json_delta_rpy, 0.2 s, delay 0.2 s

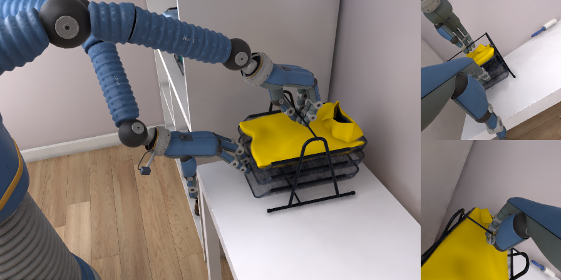R 1048 -173 244, 21 -1 -98, 98 5 21, 0, tips 27 72 195, 37 88 199, 7 81 198, -22 84 194. L 790 -196 70, 36 -2 -93, -93 5 -36, 154, tips 27 17 196, 37 -167 198, 8 -166 200, -22 -168 194. Camera 570 -1142 920, 17 80 -58, 97 -25 -6

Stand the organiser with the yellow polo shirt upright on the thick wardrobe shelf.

{"left": {"position": {"x": -13.9, "y": 1.8, "z": 1.3}, "rotation": {"roll": -0.1, "pitch": 0.9, "yaw": -0.8}, "grip": 0.89, "thumb": {"thumb_x": 0.1, "thumb_y": -11.4, "thumb_z": 1.1}, "index": {"index_x": 0.0, "index_y": 12.6, "index_z": 1.2}, "middle": {"middle_x": -1.0, "middle_y": 18.7, "middle_z": 1.0}, "ring": {"ring_x": 0.0, "ring_y": 11.2, "ring_z": 0.0}}}
